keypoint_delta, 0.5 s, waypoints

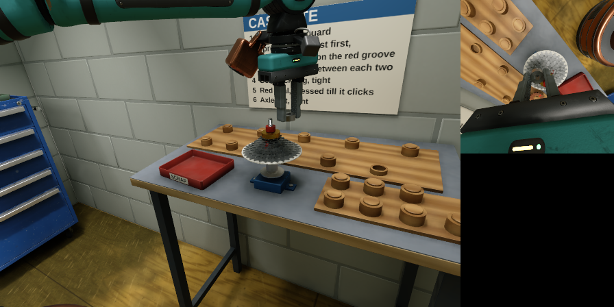R 107 163 537, 1 100 0, -89 1 -45, 26. Base. Camera 351, -4 41 91, 100 10 0

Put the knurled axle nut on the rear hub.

R466495532458500515540499488 B500500500
